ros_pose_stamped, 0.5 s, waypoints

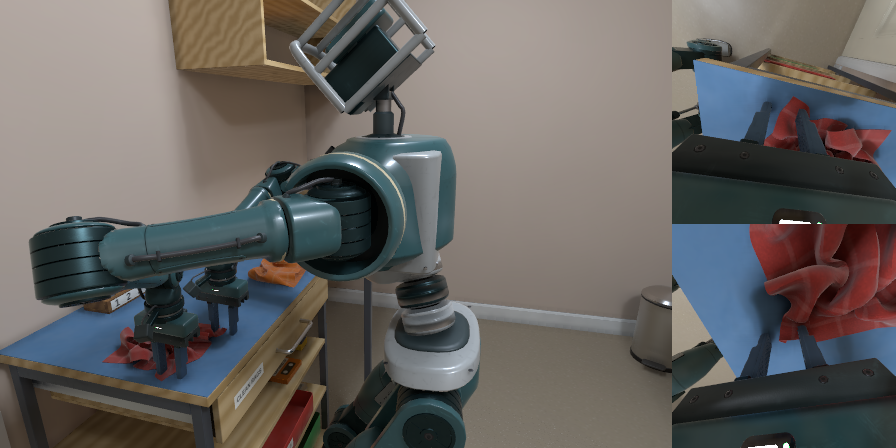R 400 5 813, 5 -1 -100, 100 0 5, 37. L 414 174 813, 5 -1 -100, 100 2 5, 35. Base. Camera -110 754 1303, 28 -92 -27, -96 -29 -2
right_pose: {position: {x: 0.3997, y: 0.0046, z: 0.8135}, orientation: {x: 0.707, y: 0.706, z: 0.016, w: 0.020}}
right_gripper: {position: 0.0372}
left_pose: {position: {x: 0.4140, y: 0.1743, z: 0.8135}, orientation: {x: 0.701, y: 0.712, z: 0.014, w: 0.021}}
left_gripper: {position: 0.0345}
base: {forward: 0.0000, left: 0.0000, turn_left: 0.000}

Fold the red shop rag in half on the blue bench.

right_pose: {position: {x: 0.4049, y: 0.0038, z: 0.8099}, orientation: {x: 0.707, y: 0.707, z: 0.017, w: 0.020}}
right_gripper: {position: 0.0234}
left_pose: {position: {x: 0.4182, y: 0.1745, z: 0.8102}, orientation: {x: 0.701, y: 0.712, z: 0.017, w: 0.024}}
left_gripper: {position: 0.0213}
